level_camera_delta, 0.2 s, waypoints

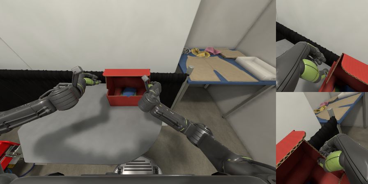R 72 411 437, -32 48 82, 93 1 36, 0, tips 16 42 122, 20 56 124, 4 56 124, -13 52 121, -28 61 109. L -228 338 394, 47 60 65, 74 14 -66, 18, tips 15 -31 124, 21 -64 125, 4 -64 125, -12 -63 122, -28 -65 109. Base. Head 0 48. Camera 1361, 0 74 67, 100 0 0

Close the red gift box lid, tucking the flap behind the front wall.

R501501500500500500500t499514494i499492497m500498499r500500500l500499501 L492483505499514509495t500498500i500504500m500503500r500502500l501502500
